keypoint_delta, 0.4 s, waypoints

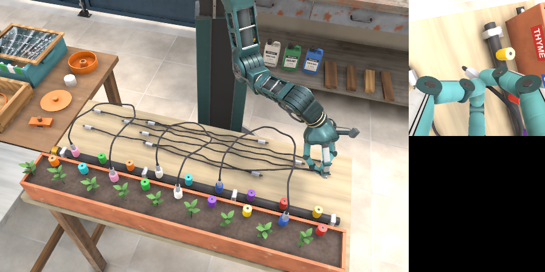R 355 866 568, 16 81 -56, -88 -15 -46, 0, tips 0 2 142, 10 6 150, -10 6 150. Base. Camera 982, 0 78 63, 100 0 0

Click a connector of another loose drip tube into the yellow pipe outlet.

R540481435434521507381449464t500520483i458476451m542476451 B500500500
